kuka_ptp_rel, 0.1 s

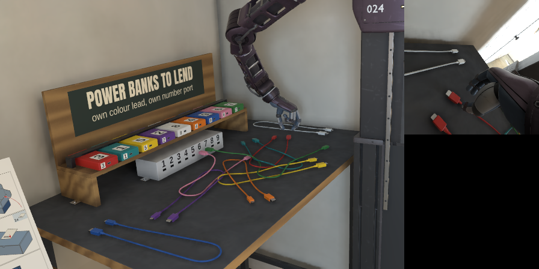R joints -20 66 -119 62 44 50 -66, -217 -411 888, 0 0 -100, -36 93 0, 22, tips 12 22 104, 20 57 105, 5 57 105, -8 34 55, -18 32 50. Torso joints 873. Base. Camera 1119 243 1322, -76 -59 -29, -59 80 -9

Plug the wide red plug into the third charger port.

PTP_REL {A1 -0.53, A2 -2.06, A3 0.03, A4 -3.56, A5 -0.04, A6 1.10, A7 1.83}
GRIP(22.4)
